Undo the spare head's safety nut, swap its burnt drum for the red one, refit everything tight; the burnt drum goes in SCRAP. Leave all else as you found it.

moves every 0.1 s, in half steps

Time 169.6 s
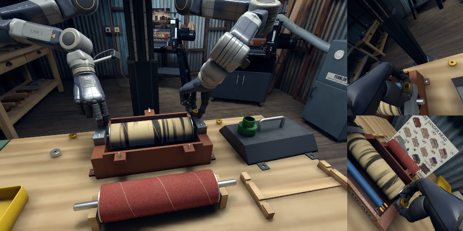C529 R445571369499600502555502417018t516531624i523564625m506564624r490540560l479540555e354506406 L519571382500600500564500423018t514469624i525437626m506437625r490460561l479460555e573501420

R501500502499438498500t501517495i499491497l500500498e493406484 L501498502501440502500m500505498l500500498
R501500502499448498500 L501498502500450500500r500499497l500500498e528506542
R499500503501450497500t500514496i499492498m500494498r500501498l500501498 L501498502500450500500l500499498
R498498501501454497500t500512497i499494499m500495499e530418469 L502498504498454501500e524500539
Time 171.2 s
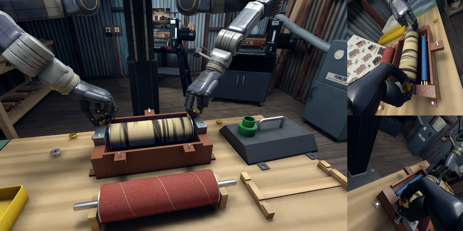C529 R444571368500600501578500562018t516531624i524564625m507564625r490543556l478542551e367499391 L519571383500600500572500570018t515469624i524436626m506436625r490457556l478458551e589488449

R501500502500446500500t499517494 L497500503501444502500e502570530
R501500502501442502500 L499498503500442500500t504485496i498509497m500506498
R501500502501440502500e560494462 L499498503500440500500t505483495i498510497m499508497
R501500502500426500500 L497500503502426499500i498511497
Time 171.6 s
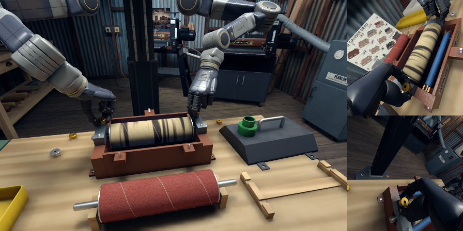C529 R445571368500600501545499589018t516531624i524564625m507564625r490543556l478542551e377499384 L519571383500600500536500593018t514469624i524437626m506436625r490457556l478458551e589504456

R501500502498406501500e581492461 L498500501502406499500
R502500504498394501500e590484462 L498498501500392500500
R502500504501390502500 L498498501500388500500e422600425
R501500502501398502500 L498498501500396500500e420574415
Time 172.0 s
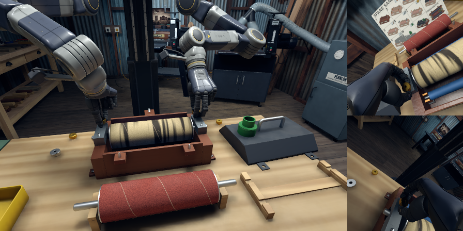C529 R445571368500600500472500596018t516531624i524564625m507564625r490543556l478542551e394495377 L519571383499600500462500593018t515470624i524438626m506437625r490457556l478458551e576528448

R501500502500410500500t498516495i499490497 L498500501501408497500
R501498502500440500500 L499500503501440497500
Rt498514496i499490497m499493498 Lt504484495i498508497m500505498
R500500504499498503500t500506498i499496499m500497499 L499500503502498499500t502493498i499504499m500502499
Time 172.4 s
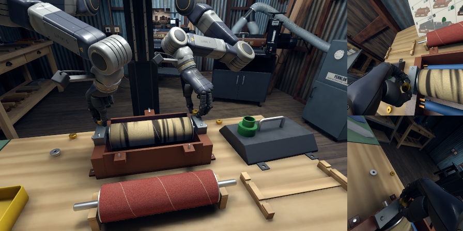C529 R445571368501600501433500575018t515532624i525564625m506565625r490543556l478542551e401493375 L518571382499600499426500567018t514470624i524438626m506437625r490457556l478458551e565537439

R500500504499504503500t501500500i499501500m500499500 L499500503502504499500t500501500i501500500m500499500
Rt501498500i499502500m500501500 Lt500502500i500499500m500499500
Rt501497500i499503500m500503500 Lt500503500i500497500m500497500
Ri500503500 Lt501503500i500496500m500496500
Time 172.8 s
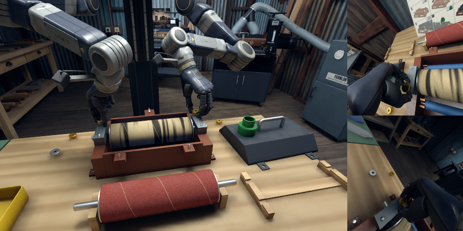C529 R445571368500600500435500576022t516529624i524567626m506567625r490543556l478542551e401494375 L518571382500600499427500568023t514473625i524436626m505436625r490457556l478458551e566537438

Lt501503500i500496500m500496500
Rt500498500i500501500r500499502l500499501 Li500496500m500498500r500502504l500501503
Rt499498500r500499504l500499504 Lt501500500i500498499
Rt499498500l500499503 Lt500499500m501500500r500502507l501502506
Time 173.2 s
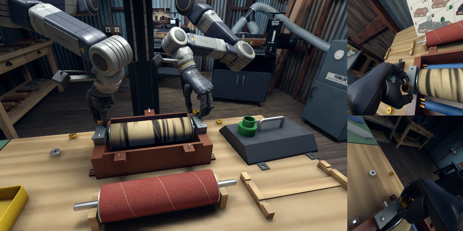C529 R445571368500600500435500576026t516527624i524569626m506568625r490542558l478541552e401494375 L518571382500600500427500568029t515476625i524431626m506432625r490458559l478459553e565537438

Rr500499506l501499505 L500500504r500500504
Lr500500504l500500503
Rr500499505l500500503 Ll500500502
Rr500500502l500500502 Lr500500502l500500502
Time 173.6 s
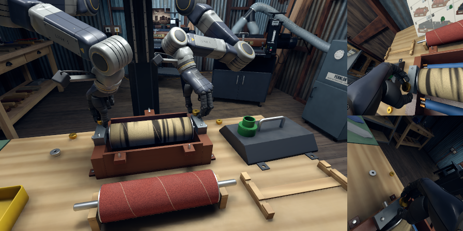C529 R445571368500600500435499576027t515526624i524569626m506568625r490540564l478540557e401494375 L519571383500600500427500568028t515475625i524431625m506432625r490459564l478460558e566537439

Rr500500502
R498498501500510500500e498496501 L499498503500510500500r500501501e512488501
R498498501499542498500l501500501e482504504 L499498503500542500500r500501501e540466521
R498498501497574499500 L500498500500574500500
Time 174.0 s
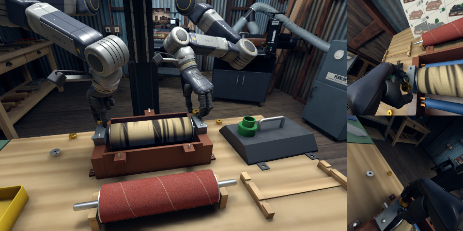C529 R445571368500600500446500584027t515526624i524569626m507568625r490540566l478540559e399494376 L518571383500600500437500578028t515475625i524431625m506432625r490460565l479461559e570534441

R499500503498594501500l500499501e446520516 L501498502500594500500e581426567
R497500503500604500500l500499501 L500498504500604500500
R496498502500606500500e420516532 L501500506500610500500e568386559
R496498502500600500500 L500498504498602501500
